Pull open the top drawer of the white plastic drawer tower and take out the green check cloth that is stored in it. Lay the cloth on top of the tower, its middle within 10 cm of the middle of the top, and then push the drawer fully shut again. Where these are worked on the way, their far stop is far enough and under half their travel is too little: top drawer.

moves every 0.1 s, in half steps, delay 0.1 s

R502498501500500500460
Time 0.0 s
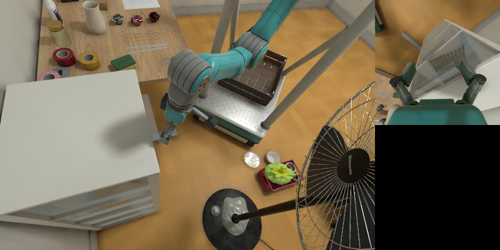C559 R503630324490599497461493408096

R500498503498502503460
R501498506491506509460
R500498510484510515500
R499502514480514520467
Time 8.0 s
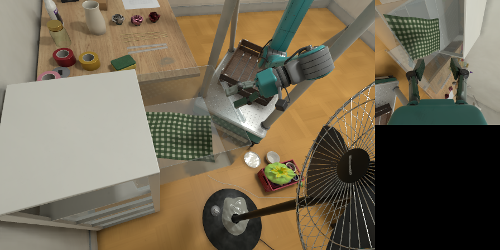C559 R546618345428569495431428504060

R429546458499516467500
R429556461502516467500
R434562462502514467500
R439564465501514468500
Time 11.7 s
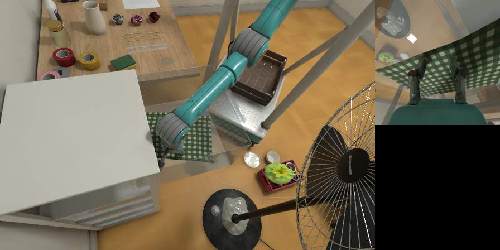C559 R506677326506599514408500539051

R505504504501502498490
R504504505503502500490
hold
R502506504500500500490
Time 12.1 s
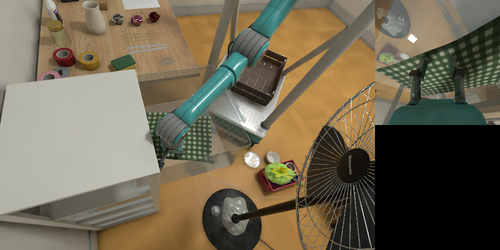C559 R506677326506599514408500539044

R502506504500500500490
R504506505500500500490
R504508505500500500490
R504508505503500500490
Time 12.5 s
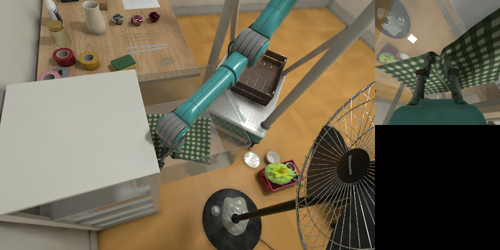C559 R506677326506599513408500539029

R504508505503500500490
R504508505500500500490
R504508505500500500493
R504508505501500498494
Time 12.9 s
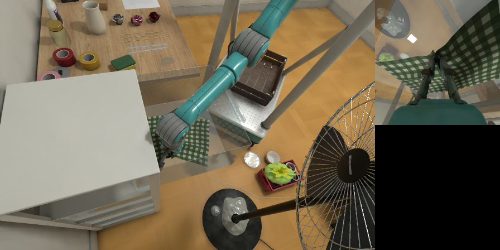C559 R506677326506599514408500539010

hold
hold
hold
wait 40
R500484503499502502500
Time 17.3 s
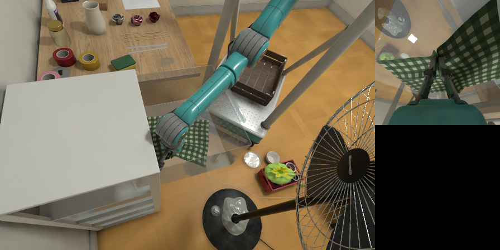C559 R506677326506599514408501539004

R497458498496504505500
R491426491490506507495
R490406490486508509500
R490398490485508511500
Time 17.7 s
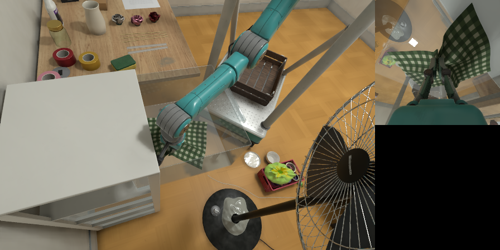C559 R504663325501600506410499543003

R491396491482508511500
R489394492482508511500
R487394493482508511500
R486392492482510511500
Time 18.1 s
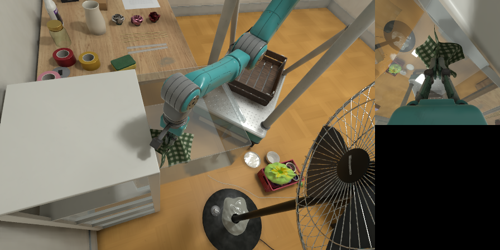C559 R501640322492599492413497549002

R486392492482510511500
R486394492482508511500
R487394493482508511500
R485394494482510511500
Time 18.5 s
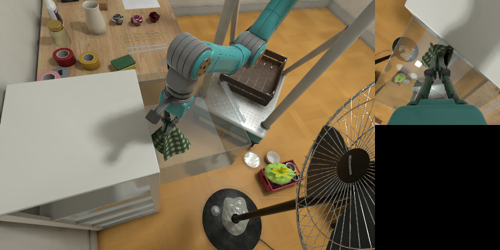C559 R498616321482596479417497555002

R485394494482510511500
R486394495482508511500
R486394495482508511500
R488394496482510511500
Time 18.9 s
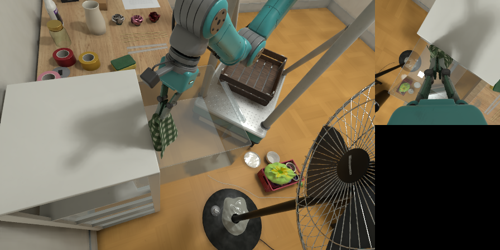C559 R495593319472591468421498561002

R490394497485510511500
R491398499486508509500
R493406500486506509500
R496426502490506507500
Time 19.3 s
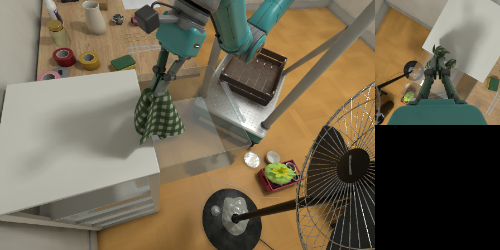C559 R492571318463584460425499566002

R499450502493504503500
R502474501496502502500
hold
hold
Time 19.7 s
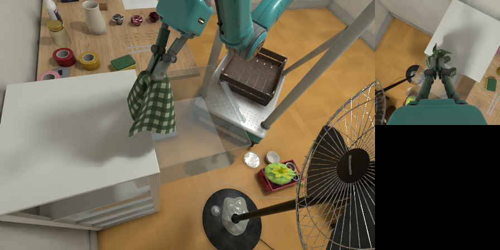C559 R492565319461582458426500568002

hold
hold
hold
R500496503
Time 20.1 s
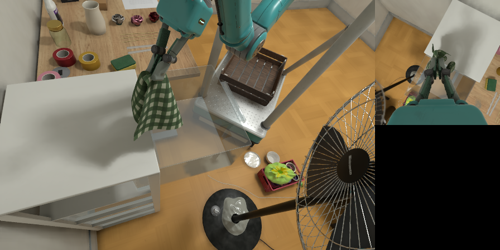C559 R492565319461582458426500568002

hold
hold
hold
hold
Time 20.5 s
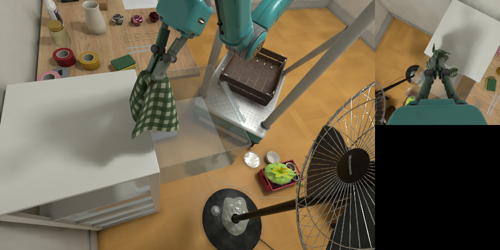C559 R492565319461582458426500568002

hold
hold
hold
hold
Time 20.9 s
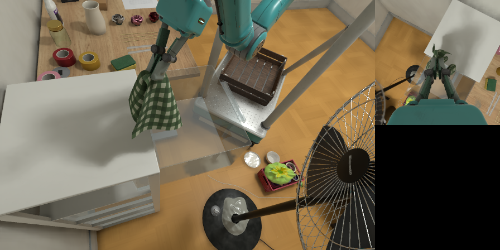C559 R492565319461582458426500568002

hold
hold
hold
hold
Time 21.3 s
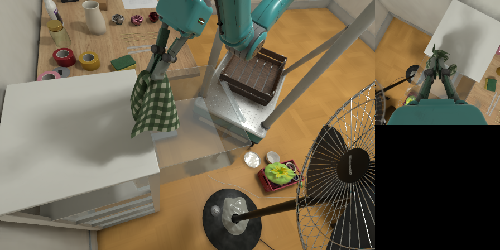C559 R492565319461582458426500568002

hold
hold
hold
hold
